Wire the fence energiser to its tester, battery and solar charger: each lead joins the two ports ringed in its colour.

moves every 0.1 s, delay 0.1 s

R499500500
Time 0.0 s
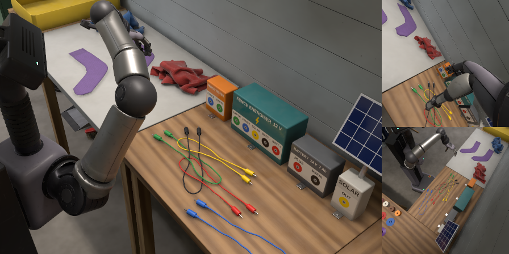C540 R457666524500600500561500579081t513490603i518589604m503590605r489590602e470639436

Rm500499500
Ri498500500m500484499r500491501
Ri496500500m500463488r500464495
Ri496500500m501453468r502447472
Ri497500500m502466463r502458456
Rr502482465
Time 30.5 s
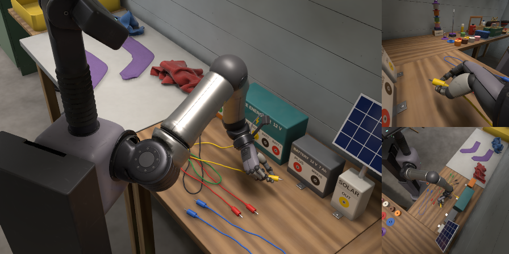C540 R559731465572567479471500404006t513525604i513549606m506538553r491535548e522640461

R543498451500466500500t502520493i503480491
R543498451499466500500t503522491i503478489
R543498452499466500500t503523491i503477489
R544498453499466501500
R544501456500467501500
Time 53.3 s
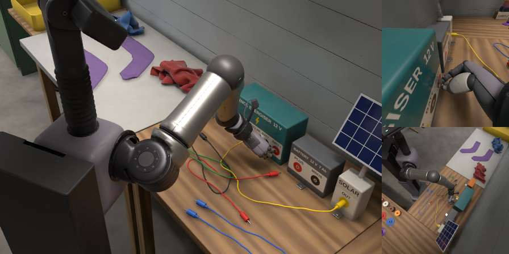C540 R566736501560568542543518411000t509535604i514544605m505537560r492534553e521642464

R495501492497492490500t504487500i498514500
R490501491498492488500t503489500i499506500
R486502490499491486500t502494500i500502500
R484502488499491485500t500500501
R486502490499492487500t499503500
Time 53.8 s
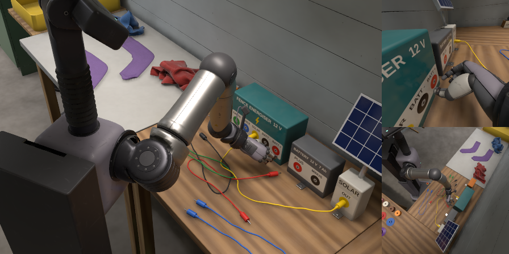C540 R564737497565561547554507416015t513519604i513557605m505537563r492534555e516643468

R489501493500494490500
R493501495500496493500
R496500497
hold
hold
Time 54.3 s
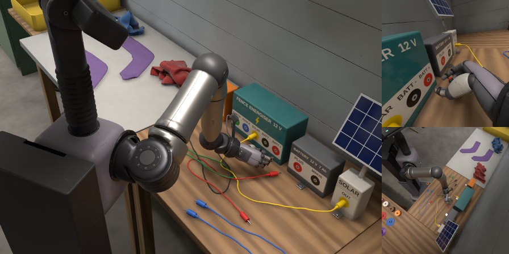C540 R561737495568553551560500420012t512522604i513557605m505537563r492534555e512645472

hold
R497497497499504502500t500496500i500503500
R495495494498508503500t500488500i500512500
R493492489497516506500
R490490485496521508500
R487490480495525511500
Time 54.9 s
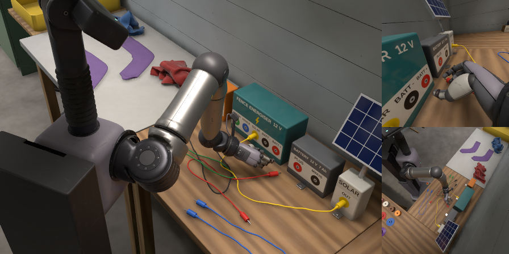C540 R560736493570555545555500416026t512513604i513566605m505537563r492534555e512644471

R485492477495526511500
R485498477496521509500
R487505478
R491507484
R495505490499503501500
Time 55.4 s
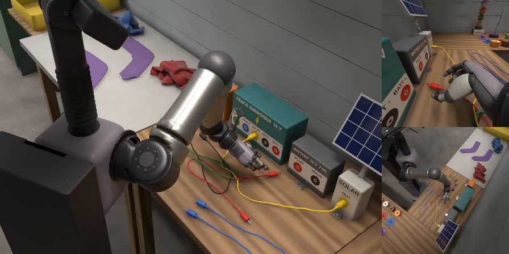C540 R555735484572566521528500404030t512510604i513569605m505537563r492534555e516641468

hold
hold
hold
hold
hold
R507508501500498500500t500506500i500495500
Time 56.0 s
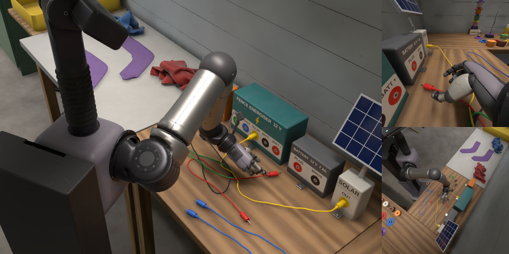C540 R554736482572567518525499403030t512510604i513569605m505537563r492534555e516642468

R515516502501497500500
R522524503i500495500
R523525504501498500500t500504500i500496500
R518523504t500504500i500496500
R512518502i500496500
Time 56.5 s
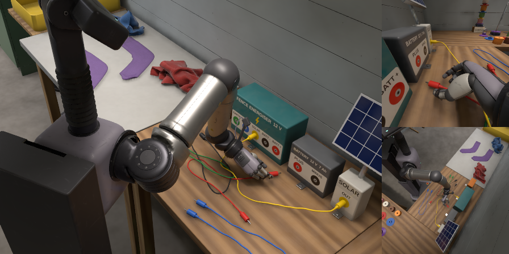C540 R561743483571567521528500404020t512517604i513562605m505537563r492534555e518647469

R506511501t500504500i500496500
Rt500504500i500496500
Rt500504500i500496500
Rt500504500i500496500
Rt499504500i500496500
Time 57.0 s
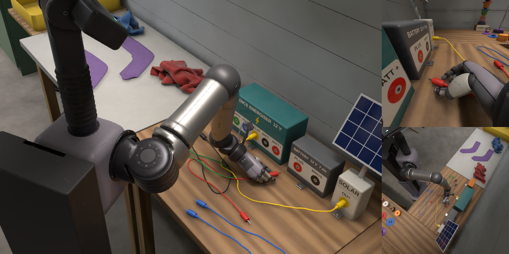C540 R563747484571567521528500404012t513522605i513556605m505537563r492534555e520652470

Rt499504500i500496500
Rt499504500i500495500
Rt499505500i500495500
Rt499505500i500494500
Rt499505498i500494498
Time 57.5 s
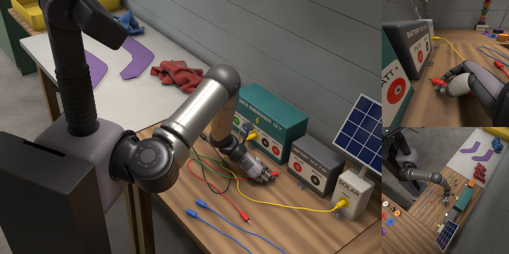C540 R563747483571567521528500404006t514526605i513552606m505537563r492534555e520652470

Rt500516495i502484494m500500498r500500498
Rt502524490i505476489m500500497
Rt502527489i505474488r500500498
Rm500500497r500500498
R498499500r500500498
R496492500500499500500m500500497r500500498
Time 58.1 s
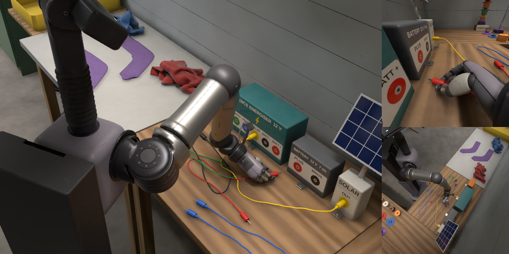C540 R563747483571567521528500404003t514528605i513550606m505537559r492534553e520652470

R493481499500498500500
R486465499500495499500t501519493i503481493m500500497r500500498
R479453499500491499500t501513496i502487496r500500498
R473456504500483499500m500500498r500500498
R472467511500477499500m500500498r500501498
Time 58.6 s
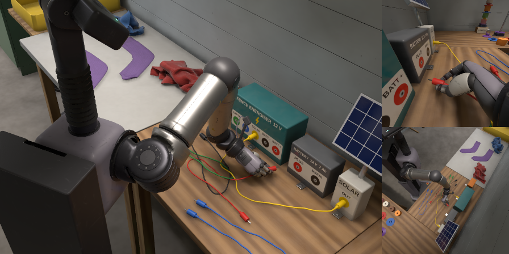C540 R560739484570567524532500405004t513528605i513550606m505537555r492534550e518644467

R484490519500477499500r500501498
R500509524500482499500
R513516524500489500500
R518514520m500501499r500501499
R513507513
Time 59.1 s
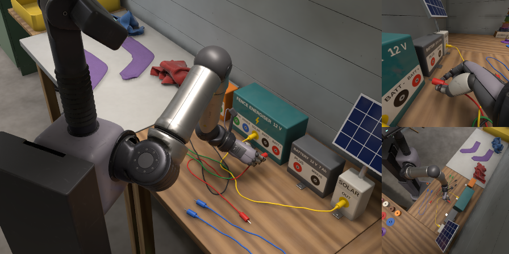C540 R555734491563566541555500417004t513527605i513551606m505537554r492535548e513638467

R507502506
hold
hold
hold
hold
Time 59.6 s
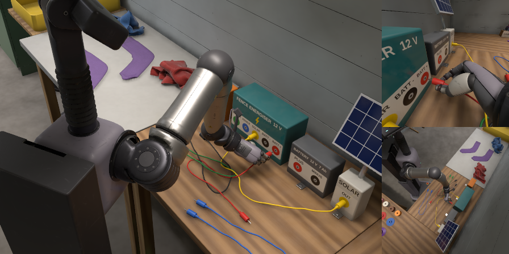C540 R559736494562566543557500418005t513527605i513551606m505538553r492536547e515641468

hold
R501499501499499500500
R504498503499497501500
R506498504
R506498505
R505499504
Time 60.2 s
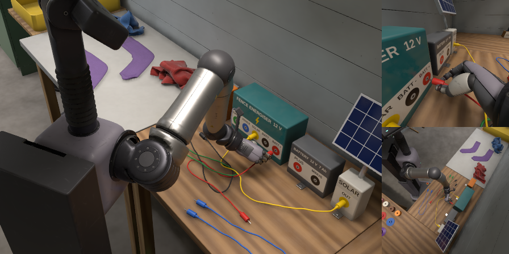C540 R560736495560567544559500419005t513527605i513551606m505538553r492536547e515641468

R504499503
hold
hold
R500499501t501515495i503485494
Rt502517494i503483493
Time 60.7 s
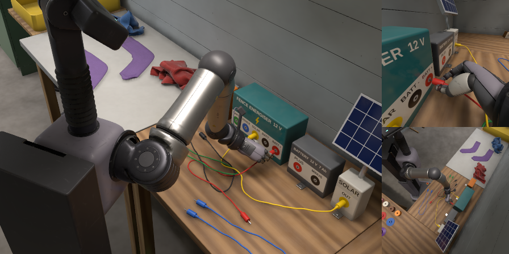C540 R562736496560567544559500419004t513528605i513551606m505538553r492536547e516641467

Rt502519493i503481492
Rt503522492i504479491
Rt503524491i505477490
Rt503526489i505475488
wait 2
R501499503t505533483i507468482
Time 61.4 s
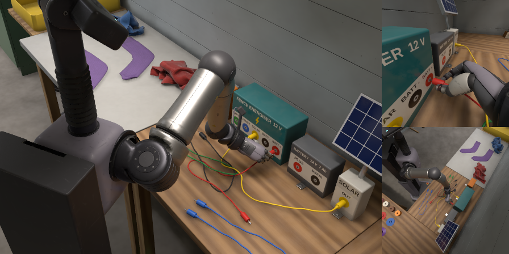C540 R562736496560567544559500419004t513528605i513550606m505538553r492536547e516641467

R503499505t505534482i507466480
R505499508503503502500
R507499510506507504500
R512499516512513509500
R516498520517518512500
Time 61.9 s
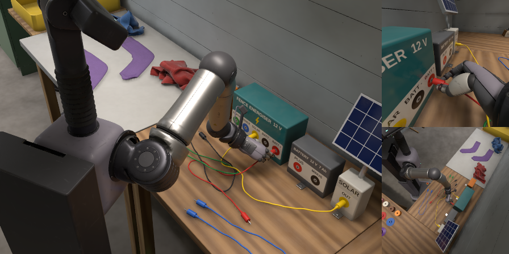C540 R563736497560567543558501418003t512529605i513550606m505538553r492536547e517641467

R516498520515515510500
R511500516510510506500
hold
Rt512530484i507463478
hold
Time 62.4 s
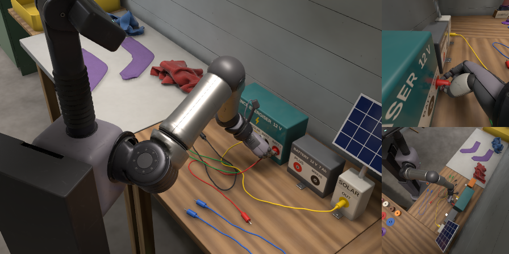C540 R566735500560568542540521411000t503534602i513553606m505538553r492536547e522642463

hold
R504502507499497499500t513527486i507462479
R503502503497494497500t512516493i504472487m500500502r500499502
R502502500496492496500t511493502i501495497m500499503r500499504
R500500497495492496500t510477503i499513499m500499508r500497506
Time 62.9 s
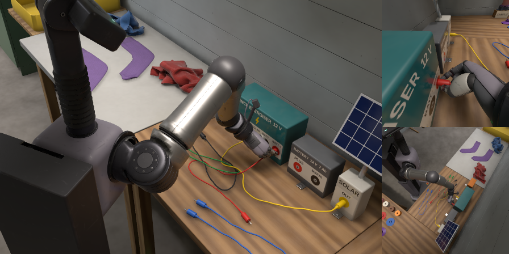C540 R566735500560568542541520411000t503535601i514554607m505538553r492536547e522642463

R494489494496494496500t508476502i498516499m500500505r500498506
R486477487497497497500t505478501i499516499m500500505r500500505e488477494
R477467480498506498500t505483500i500506500m500500503
R471465474498516500500t501495500i500501500
R470474471497526500500t499502500
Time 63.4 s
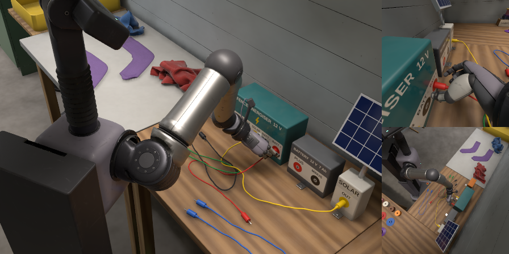C540 R563731497561567543547514413034t514507604i513570605m505537561r492534555e518636462

R472486471496533501500t499505500i500499500
R474495471496537501500t499504500
R476499472496540501500
R477501472496540501500
R477501472496540501500
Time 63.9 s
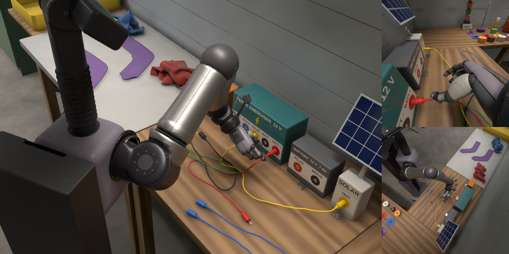C540 R554725485572569512508510401031t513510604i513569605m505537562r492534556e517634462

R478501472496540501500
R478501472496540501500
R479501472496540501500
R480501472496540501500
R480501472496540500500
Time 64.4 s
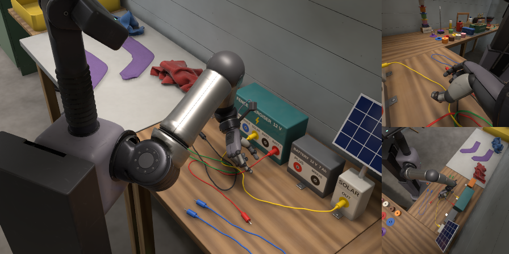C540 R545725472566569471455505411031t513510604i513569605m505537562r492534556e521639462

R480503471496539500500
R479512469496536500500
R478522467497530501500
R480528470498521501500
R483528477
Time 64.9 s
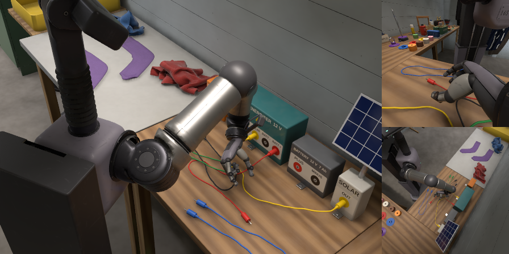C540 R537729460543567440418501443031t513510604i513569605m505537562r492534556e528643458

R489520486
hold
hold
hold
hold
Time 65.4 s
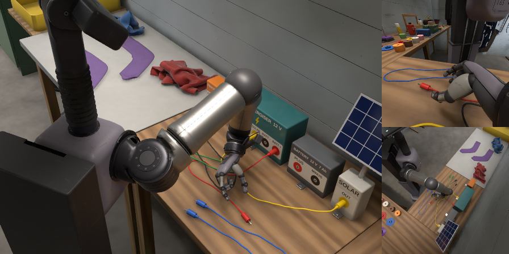C540 R533736454536567435412500452031t513510604i513569605m505537562r492534556e531647457

R499499499
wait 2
R505508489t500504500i500496500
R510516479500499500500i500495500
R513524471t500504500i500495500
R514526471500498500500t500504500i500495500
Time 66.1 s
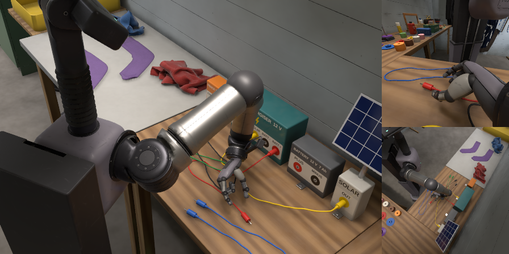C540 R534738451536567435412500452026t513512604i513566605m505537562r492534556e532648456

R510523478t500504500i500495500
R506518486t500504500i500495500
R503511493t500504500i500495500
Rt500504500i500495500
Rt500504500i500495500
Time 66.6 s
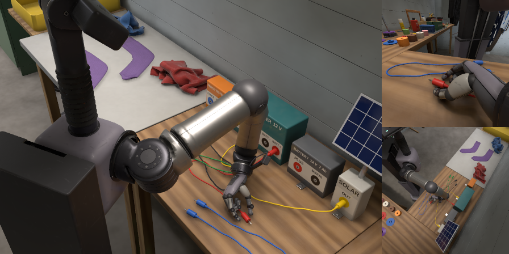C540 R538747443537567436413500450016t513519604i513558605m505537562r492534556e535653455

Rt499504500i500495500
Rt499504500i500494500
Rt499504500i500494500
Rt499504500i500493500
Rt499505500i501493500
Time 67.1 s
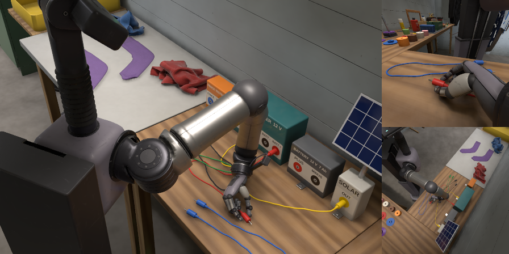C540 R538747443537567436413500450008t513524605i513551606m505537562r492534556e535653455

Rt499501500i501493499
Rt500509498i502488496m500500499r500500499
Rt501520494i504478491m500500497r500500497
Rt502527489i505472486
Rm500500497r500500498
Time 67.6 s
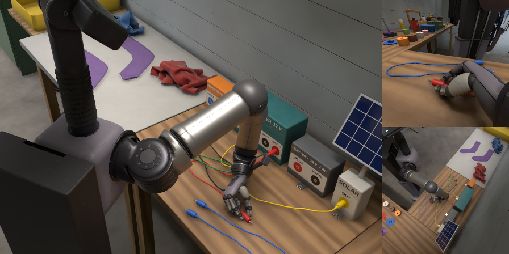C540 R538747443537567436413500450005t514525605i513548606m505537560r492534554e535653455

Ri505474487m500500497r500500498
R499499500r500500498
R500492501500497500500m500500497r500500498
R502481504500493500500
R506466508500486500500t501519493i503480491m500500498r500500498
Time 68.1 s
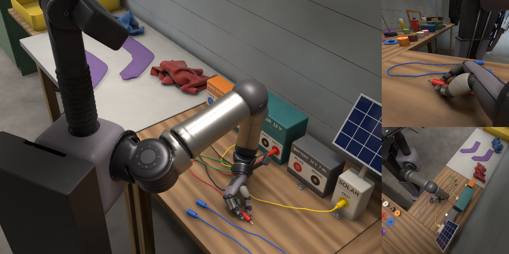C540 R539746443538567436414500449004t513526605i514548606m506537556r492534551e535653455

R510456512500480499500t501512497i502486495m500500498e483464501
R513459515500474500500m500500498r500501498
R516468516499470499500t503516495i502483493m500501498r500501498
R517480516499467500500t503519494i503481493
R518489517499466500500t503514496i501486495r500501499
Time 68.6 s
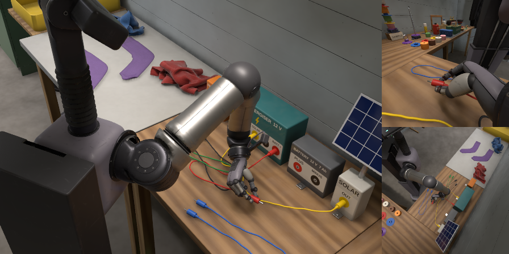C540 R544733448555567450433500426005t512525605i516547606m506538553r492535548e529641455

R518495517500465500500
R518497517500465500500t504514496
R518498517500465500500
R518498517500466500500
R519498517500466500500
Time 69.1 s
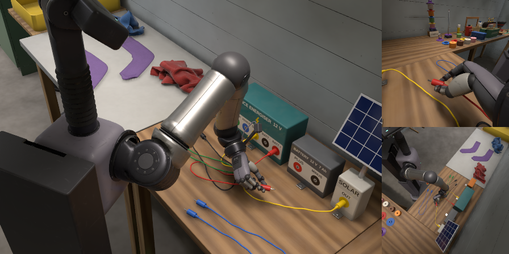C540 R552731456571567480474500404006t514524605i513547606m506538553r492536547e523637459

R519497517500466500500
R519497516500465500500
R519497516500465500500
R520498517500465500500
R521501518500466500500
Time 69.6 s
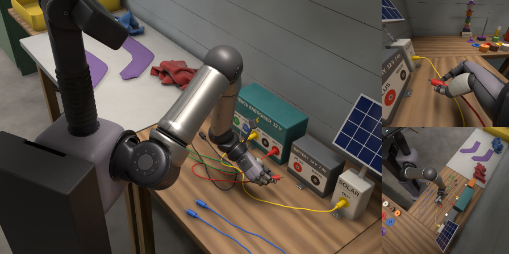C540 R560730464573567514519500402006t514524605i513547606m506538553r492536547e519633459

R525510520500471500500
R529518522500477500500t500514496
R528519521500485500500t501517495i503484494
R524514518t501519493i503482492
R515507512t501522493i503479491
